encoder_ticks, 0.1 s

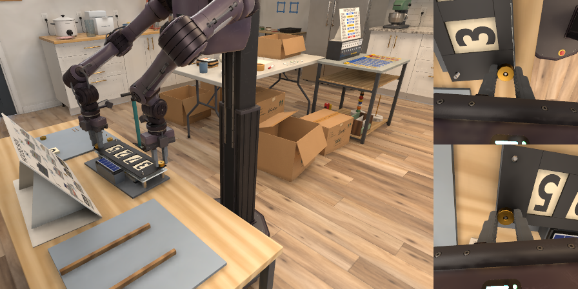R joints 45 33 -67 73 -73 -33 91, 476 -190 78, 0 0 -100, -43 90 0, 25. L joints 73 25 -123 102 -53 -23 -103, 330 94 78, 0 0 -100, -100 -5 0, 26. Torso joints 852. Base. Camera 689 971 618, -51 -73 -46, -82 58 -1
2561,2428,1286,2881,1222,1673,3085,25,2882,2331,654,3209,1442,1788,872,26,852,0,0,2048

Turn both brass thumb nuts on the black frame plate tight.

2520,2413,1361,2871,1200,1628,3389,0,2944,2291,575,3220,1493,1826,584,0,851,0,0,2048
